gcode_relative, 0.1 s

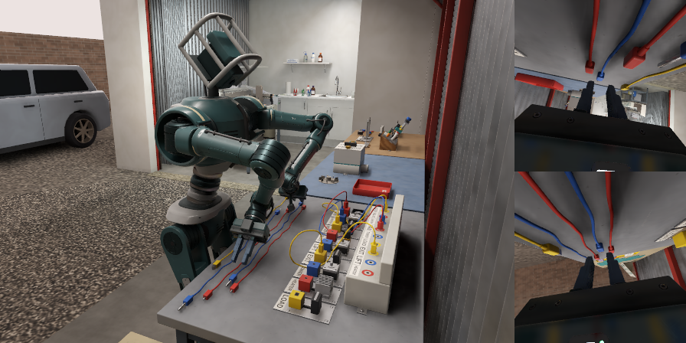R 248 -241 47, 1 -79 -62, 100 1 0, 24. L 245 329 46, -1 79 -62, -100 -1 0, 24. Base. Camera 695 -1114 603, -39 88 -28, 91 41 1

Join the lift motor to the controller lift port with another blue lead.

T1 G91 G1 X0.0 Y-8.0 Z-3.0 A0.0 B0.0 C0.0 S20.8
T2 G91 G1 X0.0 Y7.0 Z-4.0 A0.0 B0.0 C0.0 S19.8
